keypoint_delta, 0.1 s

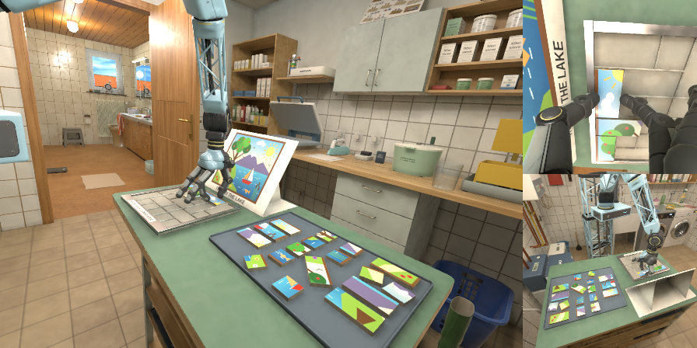R -154 323 861, 0 100 0, -71 0 -70, 33, tips 0 -29 176, 30 123 158, 0 27 178, -30 123 158. Base. Camera 363, 2 26 97, 100 -8 0

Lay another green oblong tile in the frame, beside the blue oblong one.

R500498500503499503497499497t500500500i500501499m500500500r500501499 B500500500
